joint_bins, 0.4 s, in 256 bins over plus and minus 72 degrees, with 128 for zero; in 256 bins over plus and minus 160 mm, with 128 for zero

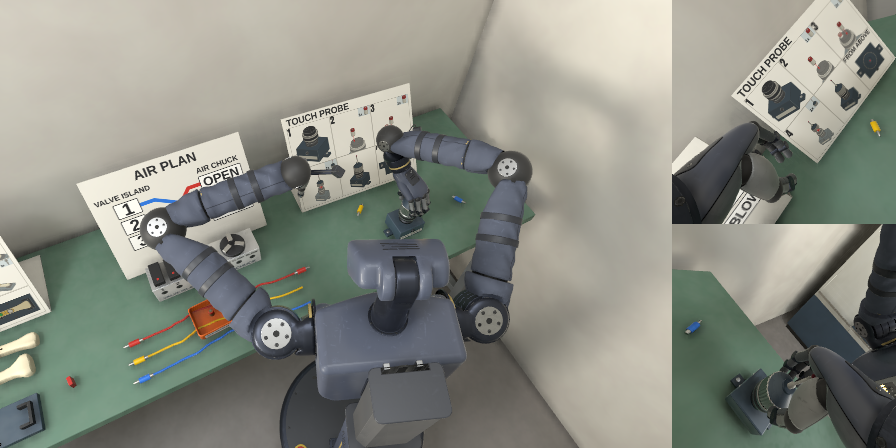R joints 125 19 -125 88 -47 108 12, 459 -166 126, 0 0 -100, -76 -65 0, 48, tips 15 16 124, 21 80 125, 4 79 125, -13 74 122, -28 76 110. L joints 114 48 -88 121 79 -88 72, 485 150 192, 0 0 -100, -100 2 0, 23, tips 15 -28 124, 23 -65 126, 6 -66 126, -10 -41 66, -21 -39 60. Torso joints 583. Base. Camera -262 183 1170, 53 -10 -84, -10 -99 5

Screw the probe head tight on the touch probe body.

127 129 125 124 136 127 139 94 126 111 131 129 139 130 128 134 130 128 128 128 128 128 128 128 128 128 128 128 128 128 60 128 128 128 128 128 128 128 128 128 128 128 128 128 128 128 128 128 128 128
